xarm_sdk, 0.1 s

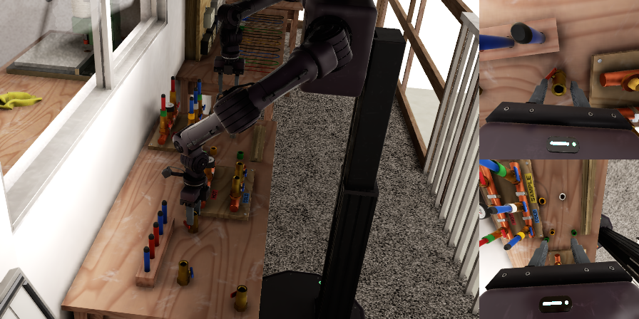R 380 -319 256, 0 0 -100, -100 -1 0, 46. L 412 227 57, 0 0 -100, -20 -98 0, 46. Base. Camera 188 1592 1097, 6 -86 -51, -99 -10 6
right.set_servo_cartesian([379.8, -318.7, 255.8, -179.9, 0.0, -89.7])
right.set_gripper_position(357)
left.set_servo_cartesian([411.7, 227.1, 56.7, -179.9, 0.1, -11.8])
left.set_gripper_position(356)
base.move(0.0, 0.0, 0.0)

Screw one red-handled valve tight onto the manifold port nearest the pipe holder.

right.set_servo_cartesian([379.8, -318.7, 255.8, -179.9, -0.1, -89.7])
left.set_servo_cartesian([412.2, 227.8, 56.8, -179.9, 0.2, -11.3])
left.set_gripper_position(46)
base.move(-0.1, 0.0, 0.0)
